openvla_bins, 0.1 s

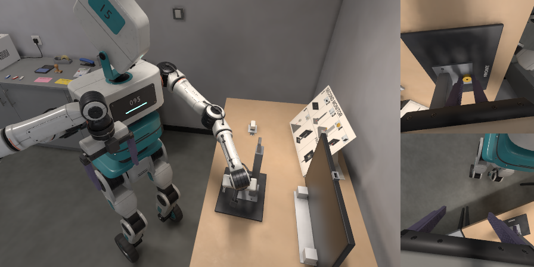R -266 126 827, 2 76 65, 68 -48 55, 128. L 172 236 1148, 12 29 95, -98 -12 16, 25. Base. Camera 965, -2 -76 -65

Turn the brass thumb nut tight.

128 128 128 128 128 128 255 128 128 128 128 140 138 0 128 128 128
